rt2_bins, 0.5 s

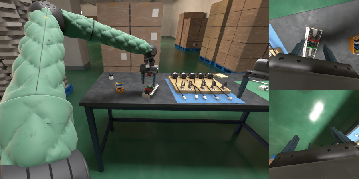R 640 36 229, 0 0 -100, 0 100 0, 110. L 713 568 100, 0 0 -100, -37 93 0, 64. Camera 124 71 438, 61 65 -45, 73 -68 0

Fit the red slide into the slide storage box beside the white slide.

0 128 128 128 128 128 128 0 131 127 105 129 130 128 116
